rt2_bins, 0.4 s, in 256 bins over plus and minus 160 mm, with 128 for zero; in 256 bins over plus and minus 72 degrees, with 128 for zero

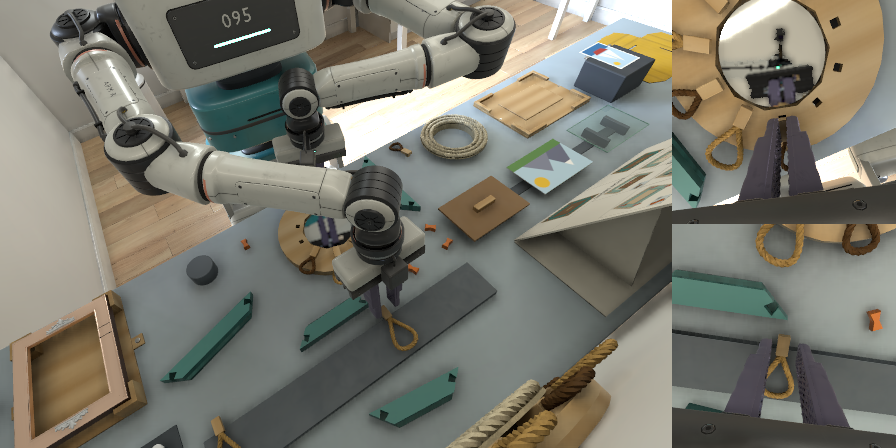R 559 54 849, 7 1 -100, -17 99 0, 27. L 264 46 845, -7 0 -100, -15 -99 1, 8. Base. Camera 786 -62 1420, -59 15 -79, 39 92 -11

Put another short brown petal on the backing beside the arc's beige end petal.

0 129 127 113 129 128 128 202 129 129 119 129 128 129 243 128 128 128
